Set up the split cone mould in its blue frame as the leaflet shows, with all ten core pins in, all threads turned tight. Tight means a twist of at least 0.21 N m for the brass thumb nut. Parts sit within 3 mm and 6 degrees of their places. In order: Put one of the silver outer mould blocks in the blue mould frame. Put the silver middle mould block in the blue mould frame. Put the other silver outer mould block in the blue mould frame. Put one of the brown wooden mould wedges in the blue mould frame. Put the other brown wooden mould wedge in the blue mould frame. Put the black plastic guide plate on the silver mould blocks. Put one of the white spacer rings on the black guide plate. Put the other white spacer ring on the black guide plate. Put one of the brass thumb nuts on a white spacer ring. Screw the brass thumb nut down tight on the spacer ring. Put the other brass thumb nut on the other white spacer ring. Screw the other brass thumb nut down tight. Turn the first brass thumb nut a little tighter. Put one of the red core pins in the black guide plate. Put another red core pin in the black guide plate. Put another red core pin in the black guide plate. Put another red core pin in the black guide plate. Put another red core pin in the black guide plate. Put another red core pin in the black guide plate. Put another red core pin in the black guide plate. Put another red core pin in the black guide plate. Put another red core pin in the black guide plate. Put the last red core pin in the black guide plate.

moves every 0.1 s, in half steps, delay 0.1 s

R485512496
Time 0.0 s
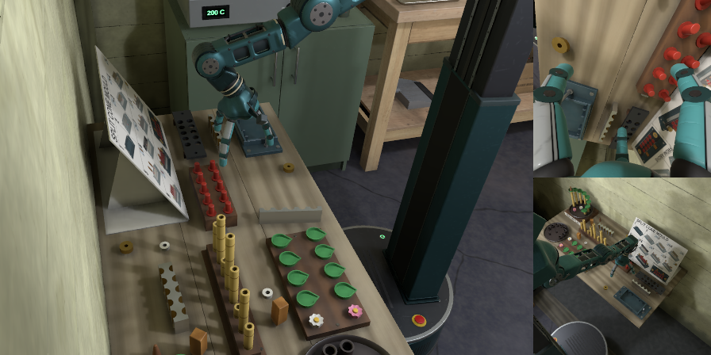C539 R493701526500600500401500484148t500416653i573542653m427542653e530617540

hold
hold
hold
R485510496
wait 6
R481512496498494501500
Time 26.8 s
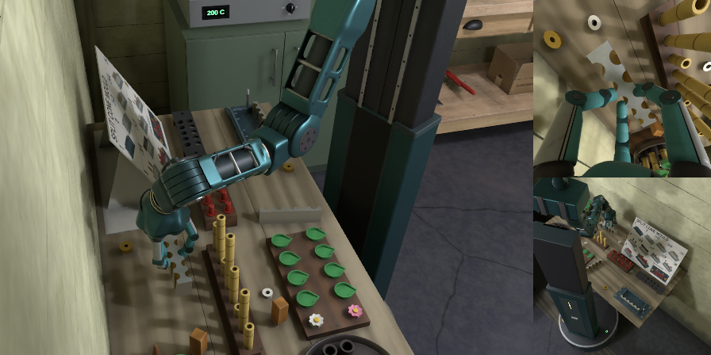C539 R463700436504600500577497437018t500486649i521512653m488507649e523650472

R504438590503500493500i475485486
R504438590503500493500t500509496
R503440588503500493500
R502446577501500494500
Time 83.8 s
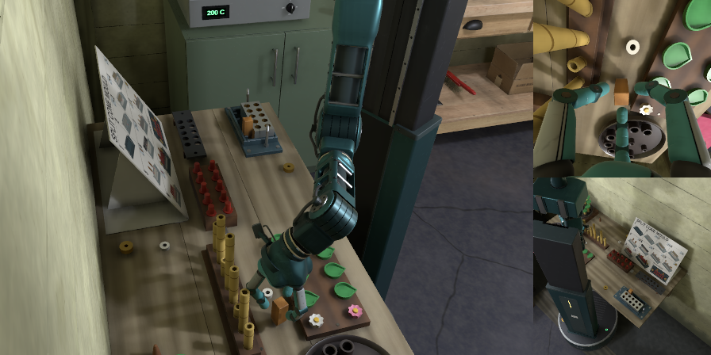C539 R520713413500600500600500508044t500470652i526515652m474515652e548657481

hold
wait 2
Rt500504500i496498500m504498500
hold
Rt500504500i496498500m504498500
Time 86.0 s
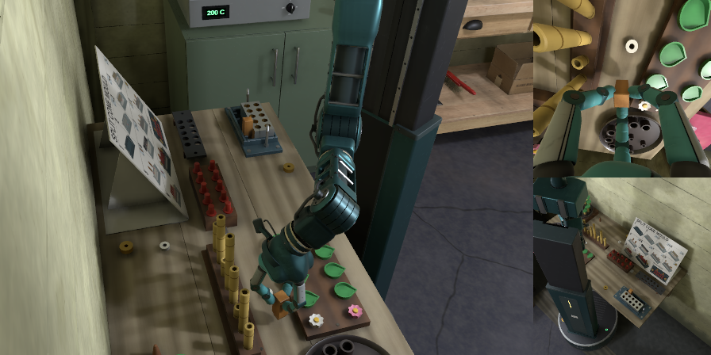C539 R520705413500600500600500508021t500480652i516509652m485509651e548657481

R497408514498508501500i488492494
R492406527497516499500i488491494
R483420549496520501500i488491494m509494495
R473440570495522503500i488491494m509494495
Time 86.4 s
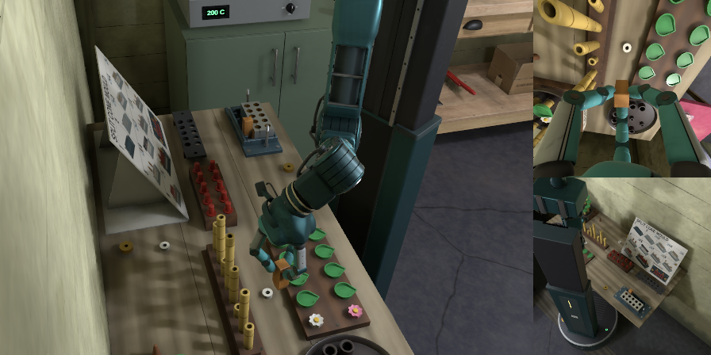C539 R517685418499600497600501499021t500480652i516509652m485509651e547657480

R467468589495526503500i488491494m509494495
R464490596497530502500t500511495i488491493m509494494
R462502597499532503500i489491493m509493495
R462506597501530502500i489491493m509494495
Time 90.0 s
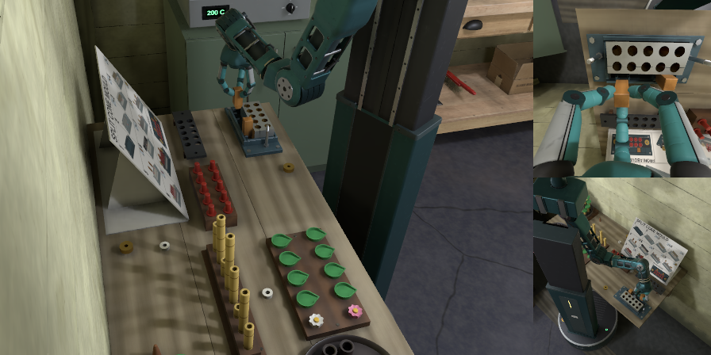C539 R491699586501600503480503402021t500480652i516509652m485509651e529651518

Ri490488493m507494496
R501508502i490488493m507494496
R503514501499502498500i490488493m507494496
R503522501i490488493m506494496
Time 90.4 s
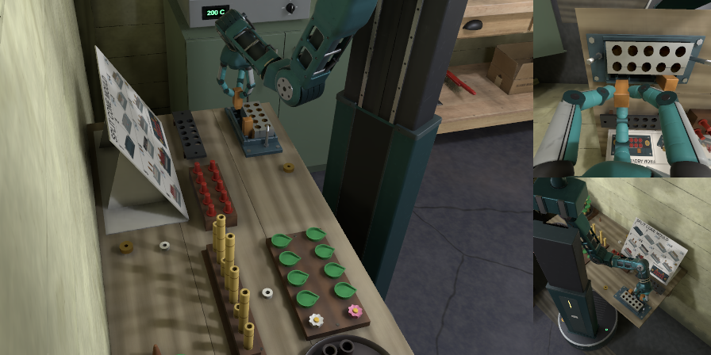C539 R491701586502600502480502402021t500480652i516509652m485509651e529651518

R501526502500500500500i490488493m506494496
R504530502i490488493m506494496
R505530504t501511495i490488493m506494496
R507528503i490488494m506494497
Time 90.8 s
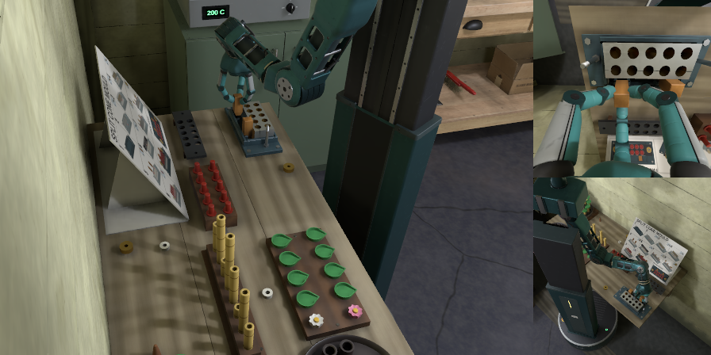C539 R491707586502600502480502402021t500480652i516509652m485509651e529651518

R507526503i490488494m506494497
R504522502i490488494m506494497
R501514502i490488494m506494497
R501508502i490488494m506494497
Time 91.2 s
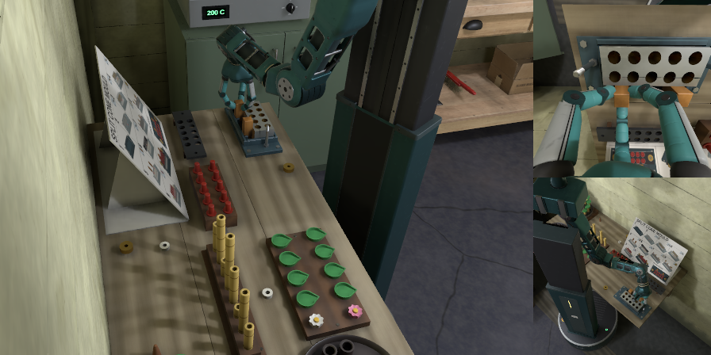C539 R492711586502600502480502402021t500480652i516509652m485509651e529651518

Ri490488493m506494497
Ri490487493m506494496
Ri490487493m506494496
Rt500509496i492492495m504495497
Rt500503499i497497499m501498500
Rt500499500i501500500m499500500
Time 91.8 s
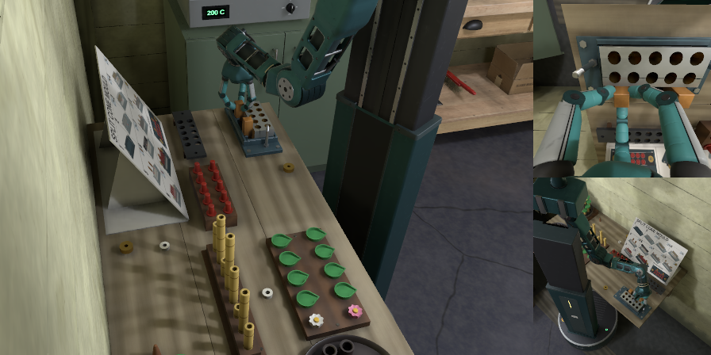C539 R492711586502600502480503402022t500480652i516509652m485509651e529651518

Rt500499500m499501500
Rt500498500i501501500m498501500
Rt500498500i502501500m498501500
Rt500497500i503502500m497502500
hold
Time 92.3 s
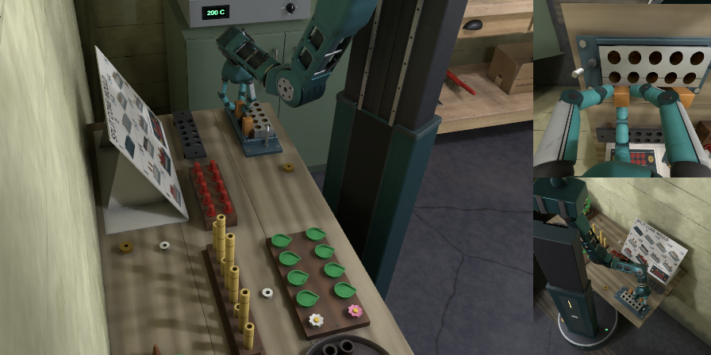C539 R492711586502600502480503402027t500477652i519511652m482510652e529651518

Rt500499500i503502500m497502501
Rm497502501
hold
Rt500499500
hold
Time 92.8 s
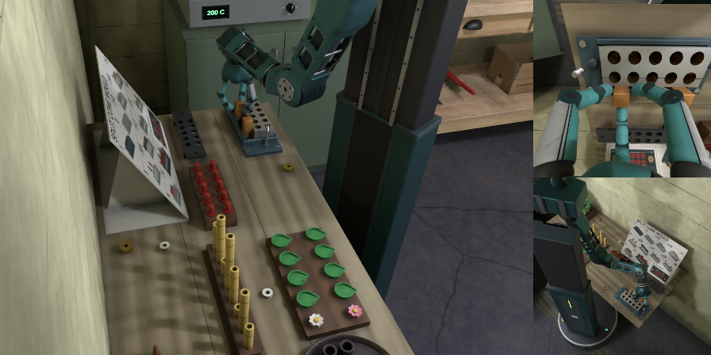C539 R492711586502600502480503402034t500474652i522513652m478512652e529651518

hold
R501486502t500495500i505503500m495503500
R500468500t500489500i510506500m490506500
R494456495t500485500i514508500m486508500
R483458490t500483500i515509500m484509500
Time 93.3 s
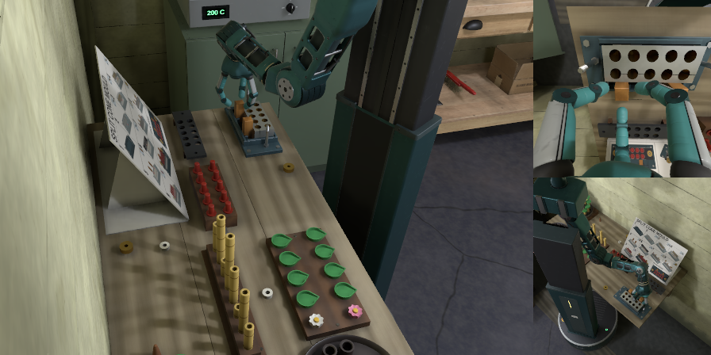C539 R491705586502600502480503402055t500464652i531518652m470518652e529651517

R461480476498500501500t500483500i516509500m484509500
R441504461t500485500i514508500m486508500
R434516453498500501500t500490500
R431518453m495503500
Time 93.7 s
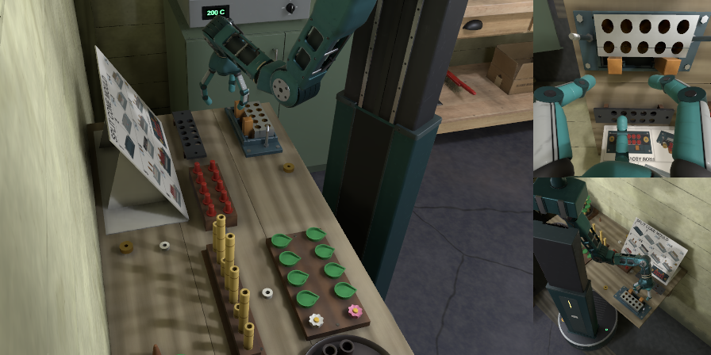C539 R479703578501600502480502402094t500444652i548528653m453527653e525651516

R430520451498500501500
R434520453497500502500
R444518461
R457518469
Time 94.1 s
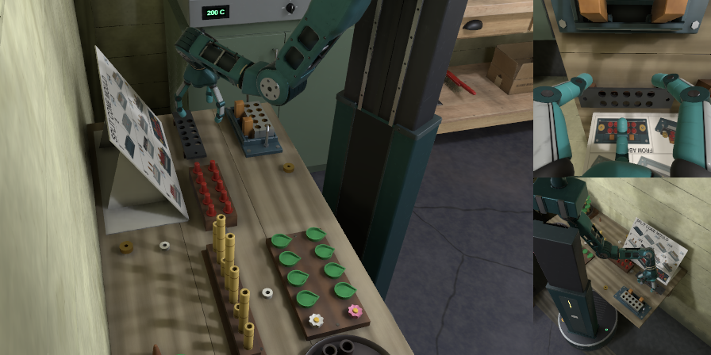C539 R465707567501600500480501402097t500443652i549528652m451528653e517648515

R472520481
R489522491
R496514498
R501506502
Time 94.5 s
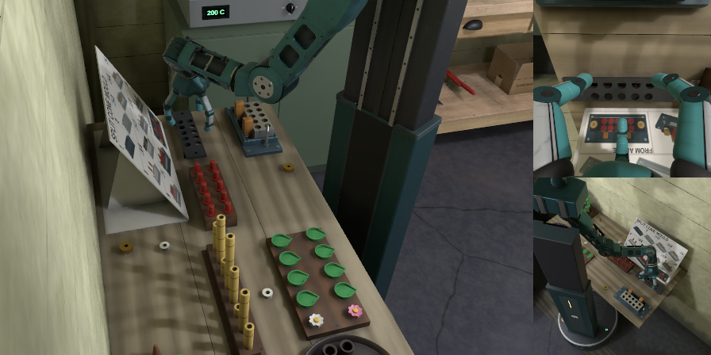C539 R460711564501600500480501402097t500443652i549528652m451528653e514647514

hold
hold
R503518501
R504536502
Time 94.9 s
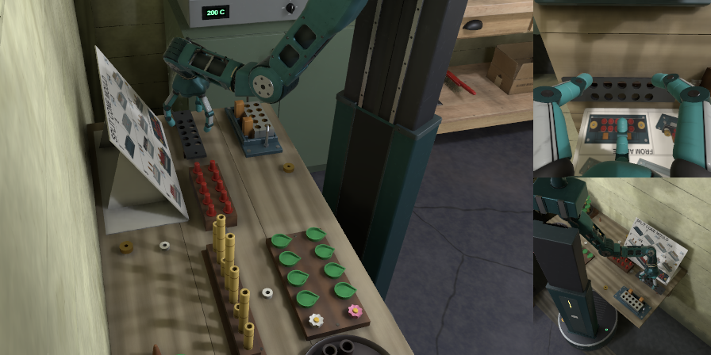C539 R460713564500600500480500402097t500443652i549528652m451528653e514647514

R504542502
R503540501498502501500
R503532501
R501522502
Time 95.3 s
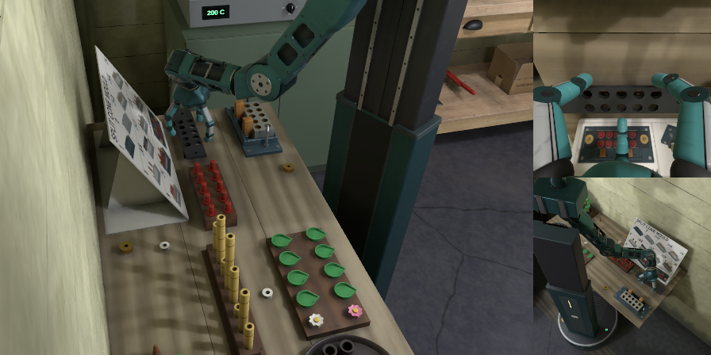C539 R461721564500600499479499402097t500443652i549528652m451528653e513646516

R501512502
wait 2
Rt500503500i498499500m502499500
Rt500506500i496498500m504498500
hold
